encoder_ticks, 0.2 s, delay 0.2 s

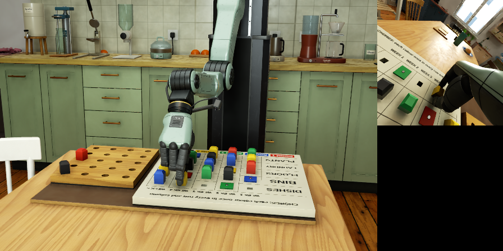R joints 6 24 77 6 -63 -11, 746 -27 56, 2 0 -100, 100 7 2, 14, tips 20 34 149, 20 79 150, 8 54 76, -13 52 67. Torso joints 648. Camera 1775 248 463, -94 -23 -25, -24 97 1
2113,2323,2919,2121,1328,1928,14,20,34,149,20,79,150,8,54,76,-13,52,67,648

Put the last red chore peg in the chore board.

2114,2323,2922,2121,1325,1929,18,20,30,149,20,82,150,8,52,85,-13,49,75,648
